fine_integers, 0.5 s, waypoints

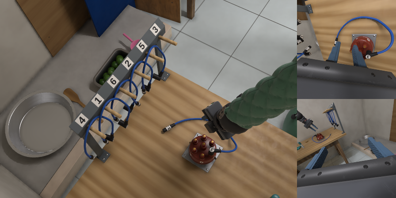R 594 -72 187, 39 92 -7, 92 -39 -10, 110. L 461 681 163, 40 -8 -91, -88 26 -40, 33. Camera 282 1062 1198, 34 -29 -89, -78 -62 -10
59375,-7189,18708,-15873,-9471,-13833,11000,46056,68136,16276,-17017,22608,-4456,3264

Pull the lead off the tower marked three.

59365,-7193,18713,-15873,-9472,-13825,11000,40592,70644,16188,-11253,25654,-736,3264
